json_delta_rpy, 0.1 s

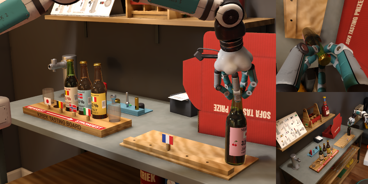R 580 -569 222, 37 0 -93, 59 -77 24, 26, tips 0 -20 147, 19 -6 148, 12 17 148, -12 17 147, -21 -7 147. Camera -522 -933 510, 82 52 -24, 53 -85 -2

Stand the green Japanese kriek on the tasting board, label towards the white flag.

{"arm": {"grip": 0.07, "thumb": {"thumb_x": 0.0, "thumb_y": -0.2, "thumb_z": -2.8}, "index": {"index_x": -6.7, "index_y": 3.2, "index_z": -3.6}, "middle": {"middle_x": -4.4, "middle_y": -7.6, "middle_z": -4.4}, "ring": {"ring_x": 4.2, "ring_y": -6.3, "ring_z": -3.5}, "little": {"little_x": 9.2, "little_y": 3.0, "little_z": -3.0}}}
